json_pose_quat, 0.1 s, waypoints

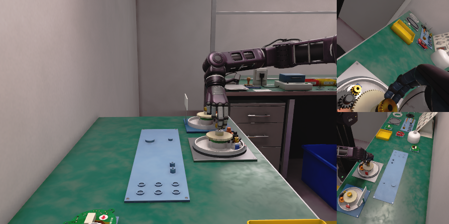R 423 -247 87, -1 0 -100, -14 99 0, 21, tips 13 21 104, 20 54 105, 6 56 105, -9 35 47, -18 35 43. Base. Camera 445 591 332, 16 -96 -24, -99 -16 -1
{"arm": {"position": [0.423, -0.247, 0.087], "rotation": [0.003, 0.070, -0.998, -0.001], "gripper": 0.021, "thumb": [0.013, 0.021, 0.104], "index": [0.020, 0.054, 0.105], "middle": [0.006, 0.056, 0.105], "ring": [-0.009, 0.035, 0.047], "little": [-0.018, 0.035, 0.043]}, "base": [0.000, 0.000, 0.000]}

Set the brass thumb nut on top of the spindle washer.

{"arm": {"position": [0.423, -0.247, 0.083], "gripper": 0.007, "thumb": [0.014, 0.032, 0.102], "index": [0.019, 0.049, 0.103], "middle": [0.006, 0.052, 0.104]}}
